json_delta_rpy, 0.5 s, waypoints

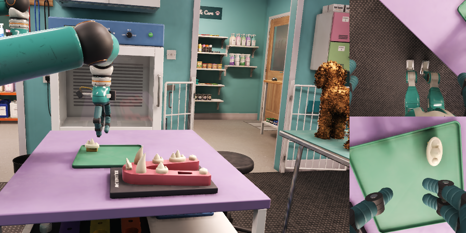R 568 -143 95, -1 1 -100, 79 61 0, 38, tips 0 -28 146, 12 27 146, -12 27 147. L 455 154 267, 0 0 -100, 0 -100 0, 126, tips 0 75 145, 12 -74 147, -12 -74 147. Camera -52 -933 332, 77 61 -18, 62 -78 4

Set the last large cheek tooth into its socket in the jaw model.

{"right": {"position": {"x": 10.7, "y": 64.2, "z": -21.4}, "rotation": {"roll": 0.0, "pitch": 0.1, "yaw": 0.0}, "thumb": {"thumb_x": 0.0, "thumb_y": 0.3, "thumb_z": 0.0}, "index": {"index_x": 0.0, "index_y": 0.1, "index_z": -0.1}, "middle": {"middle_x": 0.0, "middle_y": -0.5, "middle_z": -0.1}}, "left": {"position": {"x": -0.1, "y": 0.1, "z": -0.5}, "rotation": {"roll": 0.0, "pitch": 0.0, "yaw": -0.2}}}
